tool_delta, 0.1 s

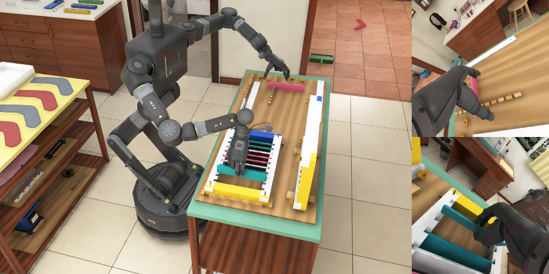R 116 1080 1122, 0 100 0, -29 0 -96, 18, tips 15 30 124, 23 63 126, 6 63 125, -10 40 66, -21 39 59. L 346 1031 1778, 0 100 -1, -99 0 12, 96, tips 15 12 123, 24 -106 124, 6 -107 126, -10 -40 66, -21 -39 59. Base. Camera 1171, -2 63 78, 100 3 0

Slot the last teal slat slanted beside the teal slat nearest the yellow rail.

R500500500500500500492t500505500i500495500m500495500r500500499l499500499 L500500500500500500499t500500501i500500500m500500500r500500500l500500500 B500500500
